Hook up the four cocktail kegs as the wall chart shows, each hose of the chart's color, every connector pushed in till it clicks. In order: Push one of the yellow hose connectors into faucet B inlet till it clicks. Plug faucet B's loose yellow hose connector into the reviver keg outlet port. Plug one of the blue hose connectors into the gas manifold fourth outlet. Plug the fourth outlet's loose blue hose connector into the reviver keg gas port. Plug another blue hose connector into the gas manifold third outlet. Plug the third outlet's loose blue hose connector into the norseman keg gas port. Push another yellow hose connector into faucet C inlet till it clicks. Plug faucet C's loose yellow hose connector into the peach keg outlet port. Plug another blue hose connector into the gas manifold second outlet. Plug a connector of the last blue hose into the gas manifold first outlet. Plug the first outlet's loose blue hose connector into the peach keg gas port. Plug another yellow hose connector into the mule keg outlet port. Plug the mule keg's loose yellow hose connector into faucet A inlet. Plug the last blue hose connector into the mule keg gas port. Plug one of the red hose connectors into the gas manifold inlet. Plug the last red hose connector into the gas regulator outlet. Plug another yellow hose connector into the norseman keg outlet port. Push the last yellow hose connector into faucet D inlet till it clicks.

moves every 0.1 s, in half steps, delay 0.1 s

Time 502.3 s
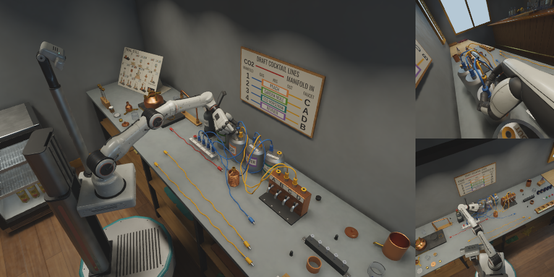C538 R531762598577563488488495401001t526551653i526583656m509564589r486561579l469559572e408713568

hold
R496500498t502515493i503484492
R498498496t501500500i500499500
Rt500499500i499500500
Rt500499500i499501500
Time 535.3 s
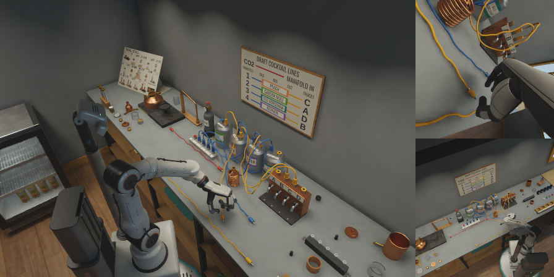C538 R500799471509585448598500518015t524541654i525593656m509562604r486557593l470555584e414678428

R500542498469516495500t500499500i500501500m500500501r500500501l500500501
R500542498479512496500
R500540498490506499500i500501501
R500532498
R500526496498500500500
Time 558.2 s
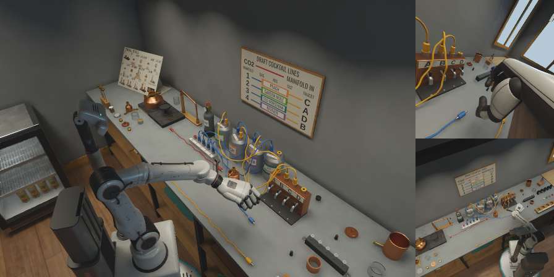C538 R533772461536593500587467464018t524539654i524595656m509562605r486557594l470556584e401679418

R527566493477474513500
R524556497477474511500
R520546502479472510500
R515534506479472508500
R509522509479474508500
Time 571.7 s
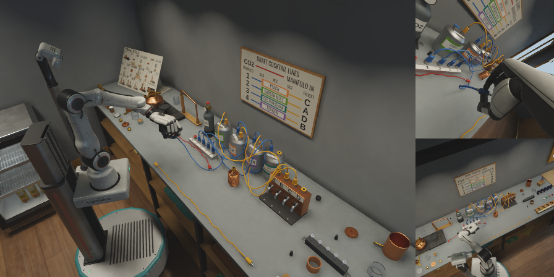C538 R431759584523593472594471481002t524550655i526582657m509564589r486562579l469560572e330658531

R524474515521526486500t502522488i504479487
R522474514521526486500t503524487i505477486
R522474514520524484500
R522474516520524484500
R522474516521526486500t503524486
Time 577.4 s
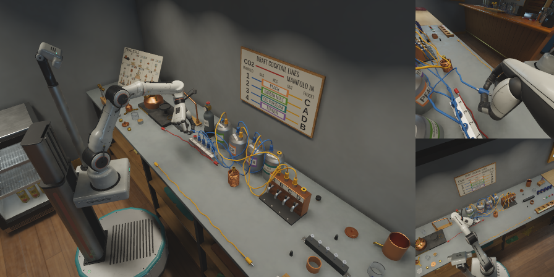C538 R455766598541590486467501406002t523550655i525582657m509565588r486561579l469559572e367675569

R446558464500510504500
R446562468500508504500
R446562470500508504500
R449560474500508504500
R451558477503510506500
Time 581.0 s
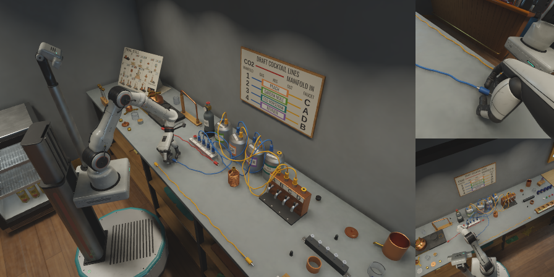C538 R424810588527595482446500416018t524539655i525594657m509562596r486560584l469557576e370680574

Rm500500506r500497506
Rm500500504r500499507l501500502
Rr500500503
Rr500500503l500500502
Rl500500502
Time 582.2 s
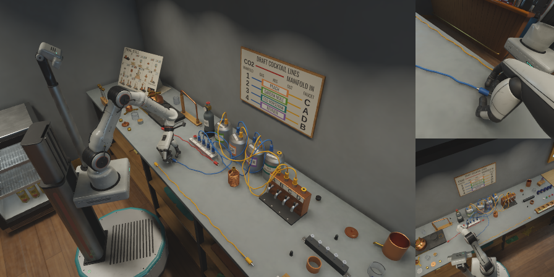C538 R424807588527595483446500416018t524539655i524594657m509562605r486557594l470555584e369678573

R500448498500500502500
R500450498503500506500
R502460498507502511500
R504472496512502519500
R506482495515500524500
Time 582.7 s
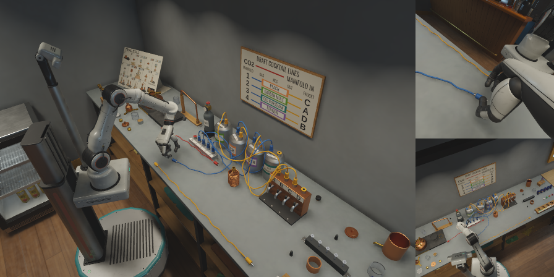C538 R424795588518598488446500416018t524539655i524594657m509562605r486557594l470555584e366674566

R507492493517500528500
R505498493519500528500
R505498493519500528500
R504490496519498530500
R504482496519498530500
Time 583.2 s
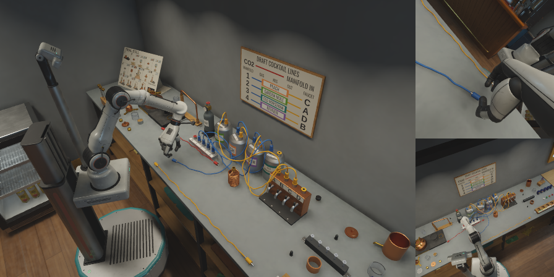C538 R424794588491599505446499416018t524539655i524594657m509562605r486557594l470555584e373675562

R502478498519500528500
R502480498519502528500
R502492498517500524500
R500506498515500523500
R498520498510500517500
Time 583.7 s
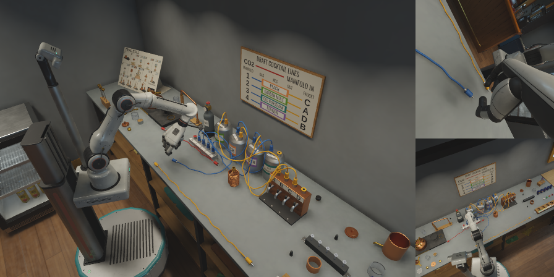C538 R423790589467592521446500416018t524539655i524594657m509562605r486557594l470555584e380679560

R500530498507500511500
R500528498
hold
R498500498
hold
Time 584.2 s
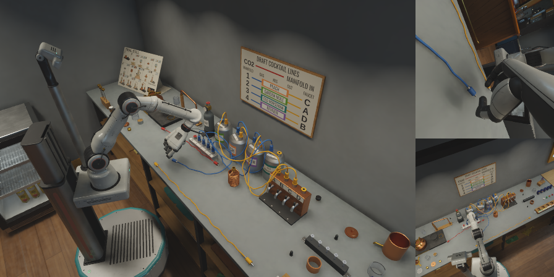C538 R423796589462589524446500416018t524539655i524594657m509562605r486557594l470555584e384682561

hold
R500512496510502513500t501501500i500499500
R499526492519504526500
R499538490524506532500t500501500
R499538494521506530500
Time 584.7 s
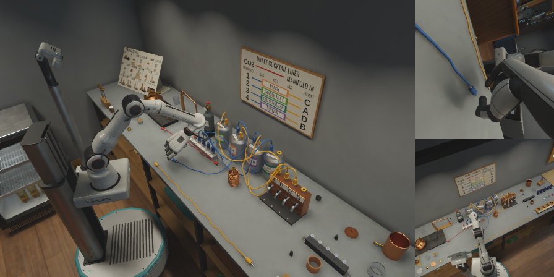C538 R423800589450579534444500417017t524540655i524594657m509562605r486557594l470555584e392689560

R497542494517504522500
R497542494511504513500
R498536496
R500528498
R498514500
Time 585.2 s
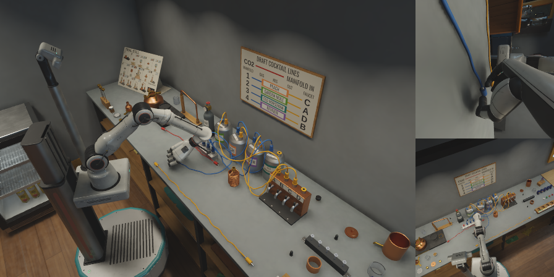C538 R422810589441569542441500419017t523540654i524594656m509562605r486557594l470555584e400698559

R498504498
hold
Rt501500501
Rt501502501i500497501
Rt501504500i500495500
R498504498i501495500
Rt501503500i501495500
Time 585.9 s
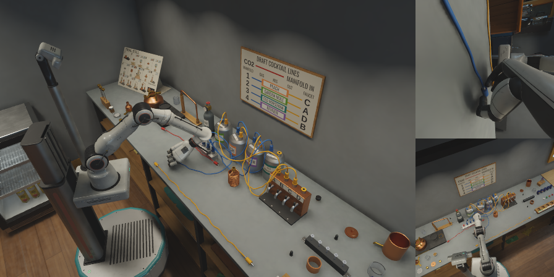C538 R422809588442570542441500419014t523542655i524593657m509562605r486557594l470555584e400698559

Rt501502500i501495500
R500504500502498500500t501502500i501495500
Rt501502500i501494500
Rt501503500
Ri501494499
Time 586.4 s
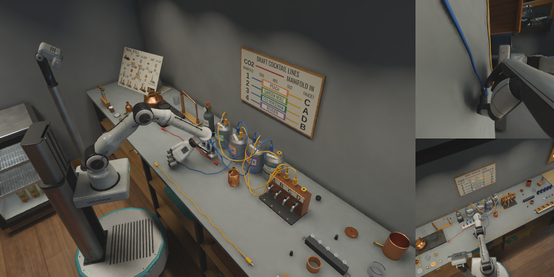C538 R422809588442569542441500419009t524546654i524590657m509562605r486557594l470555584e400698559

Rt500503500i501494499
hold
R498504500i501495500
Rt501502500i501495500
Rt501503500i501495500
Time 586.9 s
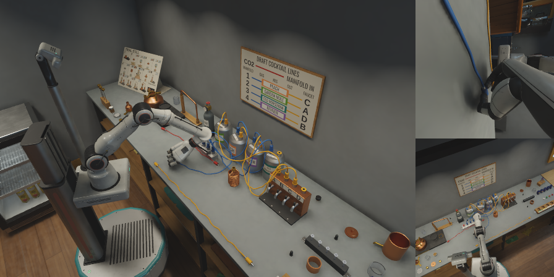C538 R422809588442570542441500419005t524548655i525587657m509562605r486557594l470555584e400698559

Ri501494500
Rt501502498i501495498r500500499
Rt502512494i503487493m500500496r500501496l500501497
Rt503520489i505479488m500499495r500500496l501500496
Rt503522489i505478488m500500495r500500496l501501496
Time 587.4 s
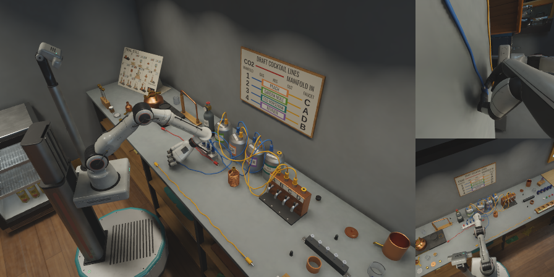C538 R422809589442569542441500419001t525551653i528585656m509561602r486557591l470556582e400698559

Ri502477488m500500495r500500496l501501496
R498504500m500500496r500500496
Rm500500496r500501496l500501497
Rm500500496r500501496l500501497
Rm500500496r500501496l500501497
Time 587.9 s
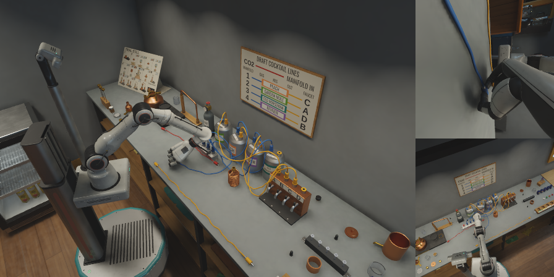C538 R422809588442569542441500419001t524551654i525585656m509562594r486558585l470558576e400698559

Rm500501496r499501496l500501497
hold
Rm500502498r499502498l500501498
R498498500
R500480500
R500458500t503522488m500500499r500502499
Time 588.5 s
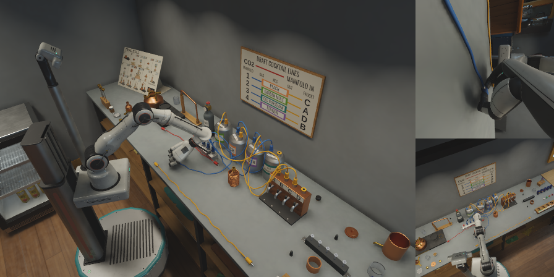C538 R422809588442569542442500419002t524551654i525585656m509564590r486560580l469559572e399697559

R500442498t503518490i504481490m500501498r500502498
R504438498502500498500t502514492i503485492m500501498l500501499
R520438500507498491500t502515492i503484492
R536434502510498483500t502518491i503482490
R547424505509500477500t502520490i504480489m500499501l501499501
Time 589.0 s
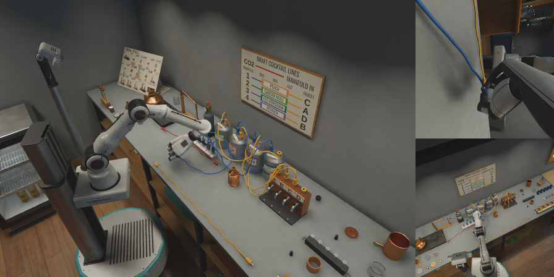C538 R426794589445571544442506419003t525550654i525585656m509565588r486561579l468560571e393688556

R549418509507502473500t503522488i505478487
R551414508505504471500
R547416509503506473500t503524487i505476487
R550414513503506472500
R550420518501504470500
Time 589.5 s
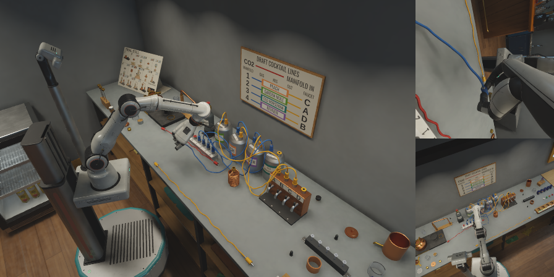C538 R441772592466580550444525421003t525550654i525584656m509564589r486561579l469560572e384679552

R555424526498502468500
R558430534496498466500
R557442542494494466500
R556450548494494466500
R554462552492492467500
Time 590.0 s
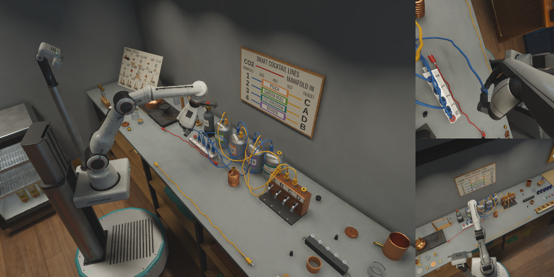C538 R458754601490588546455538419003t525550654i525584657m509564589r486561579l469560572e381678556

R552466554490490467500
R553470556490490467500
R555472556490490465500
R555474556490488465500
R550476553490488467500
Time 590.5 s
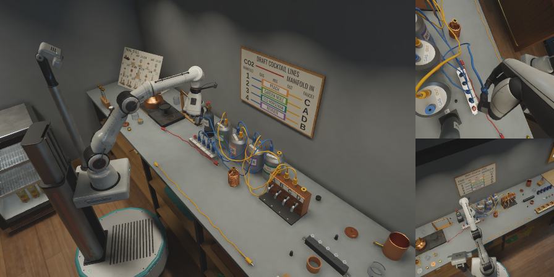C538 R474746616513592538475540412003t525550654i525584657m509564589r486561579l469560572e383684567

R534486536489492473500
R514498521490496479500
R503504510487498477500
R501502510483498474500
R506508519479496472500
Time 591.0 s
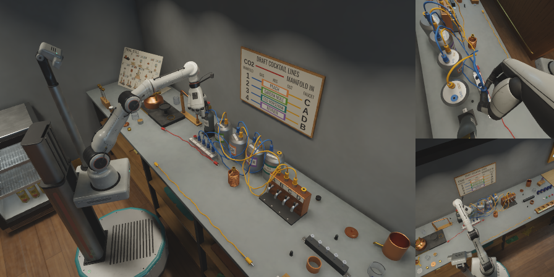C538 R482744623532590528489533406002t525550654i525584657m509564589r486561579l469560572e379685572

R515516524477496472500
R513518523477498472500
R506512515477498470500t502522489i505479488
R499506510479498470500t502524487i505477486
R499504506479496470500
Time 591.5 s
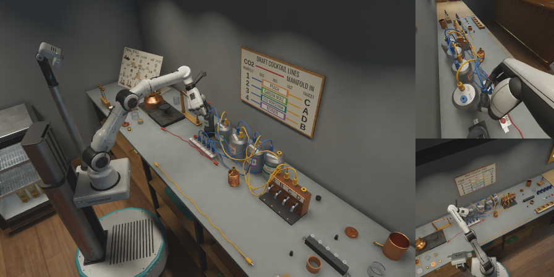C538 R486748628554583511498514401002t525550655i525584657m509564589r486561579l469560572e375687579

R505508509481496474500t502522488i505478487
R514516517486498479500t501518490i504482490
R520522520490500487500t501514493i503485493m500501499l500501499
R522522518495500492500t500511495i502489495
R513512509498500496500t501513494i502486493
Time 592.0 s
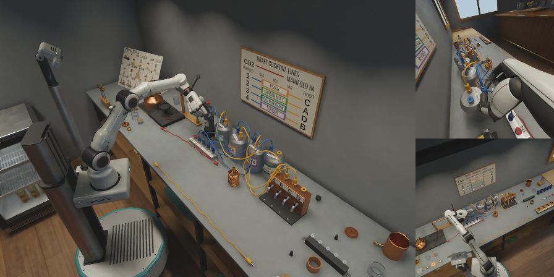C538 R490751632569573502502501400003t525550654i526584657m509564588r486561579l468560571e376694586

Rt501516492i503484491m500500501l501499501
R498496496i503485492
Rt500511495i502489494m500499500l501500500
hold
hold
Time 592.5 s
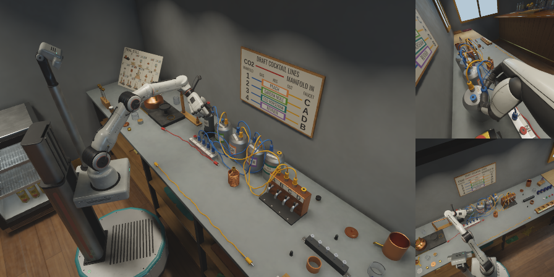C538 R491752633569572501502500400003t525550654i526584657m509564588r486561579l468560572e377694586

Rl500499501
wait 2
R524500499498500498500
R550504500498500496500
R558510499498500496500t501512494i502487494m500500501r500500501l501500500
R546508501t501515493i502485492
R532510500500498496500t502517492i503483491
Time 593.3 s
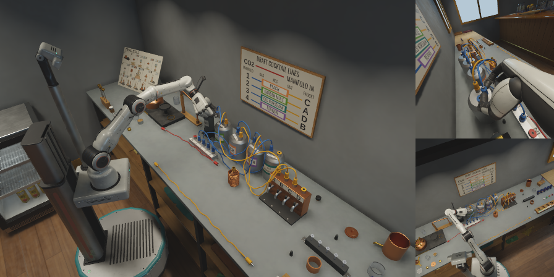C538 R501754633570571500502498400003t525550654i526584657m509564589r486561579l468559572e384706590

R520512498t502520490i504481489
R510506497t502522489i504479488
R502500498500500498500t503524487i505477486
R498496498t502522489i501478487r499500499
Rt503517492i500481490m500501498r499501498l500501499
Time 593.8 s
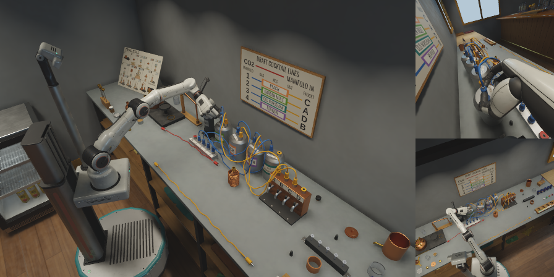C538 R505756634571570500502498400002t523551654i526585657m509564589r486561579l468559572e385709590

Rt503513493i502485492
Rt502510495i499488493
R498496498i501488494m500500501
Rr500500501l501499501
hold
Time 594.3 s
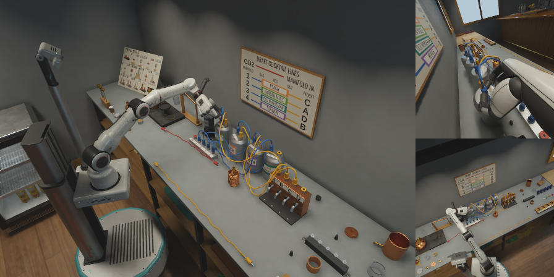C538 R505756634572570500502498400003t524550655i525584657m509565588r485562578l468560571e385709590

hold
R498500496
R498504496502500500500
R500506498
R500506498
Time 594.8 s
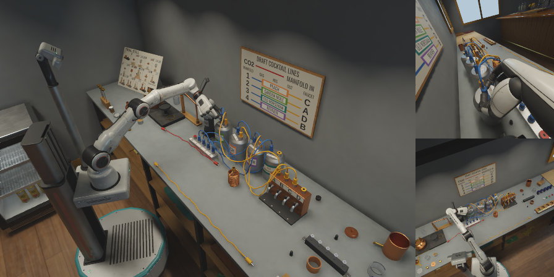C538 R505757634572570500502499400003t524550655i525584657m509565588r485562579l468559572e385709590

R498506496
R498504496
hold
hold
hold
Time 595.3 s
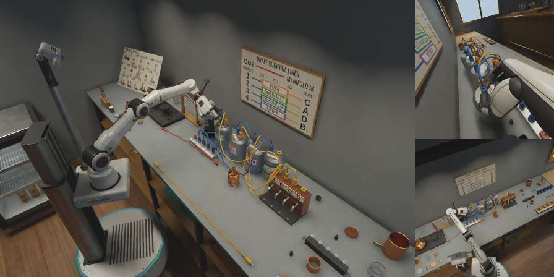C538 R505759634572570500502499400003t524550654i525584657m509565588r485562579l468559572e385709590

hold
R498504498
R498506498
Rt502512494m500499501
Rt502515493i503485492
Rt502517492i503483491
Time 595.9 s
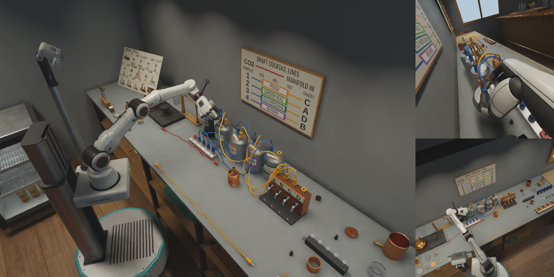C538 R505759634572570500502499400003t525550654i525584657m509564589r485562579l468559572e385709590

Rt502520490i504481489
R498504498t503523488i505478487
R498508498t503524487i505477486
R498512498
R498514500
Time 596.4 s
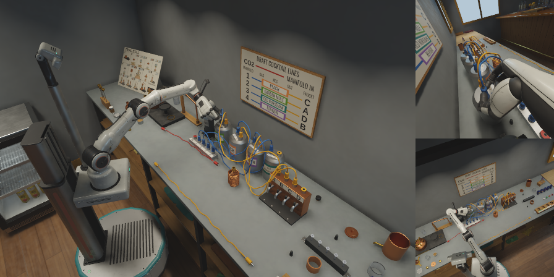C538 R505759633572570500502499400003t526550654i525584656m509564589r485562579l468559572e385708590

R500514500
R500514500
hold
hold
R498506498
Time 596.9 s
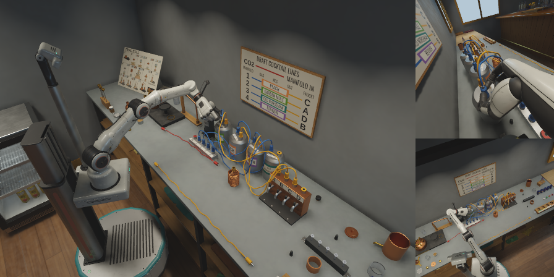C538 R505761633572570500502499400003t526550655i525584656m509564589r485562579l468559572e385709590

R498506496
hold
R500506496500500502500
hold
hold
